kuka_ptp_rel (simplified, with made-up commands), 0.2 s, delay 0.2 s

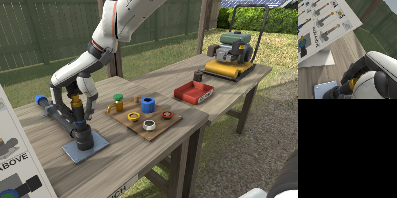R joints -16 6 114 31 48 -91, 538 256 129, 3 0 -100, 42 91 2, 24, tips 21 43 177, 34 87 178, 9 89 178, -14 61 80, -31 59 72. Torso joints 398. Base. Camera 41 266 427, 79 -39 -48, -44 -90 0

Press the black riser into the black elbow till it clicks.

PTP_REL {A1 0.00, A2 -0.89, A3 -1.02, A4 -1.89, A5 1.66, A6 1.43}
GRIP(44.1)
SET_thumb({thumb_x 0.0, thumb_y -10.3, thumb_z 0.2})
SET_index({index_x 0.1, index_y 11.7, index_z -0.5})
SET_middle({middle_x 0.0, middle_y 11.0, middle_z 0.1})
SET_ring({ring_x 0.2, ring_y -2.9, ring_z 4.3})
SET_little({little_x 0.3, little_y -2.6, little_z 4.0})
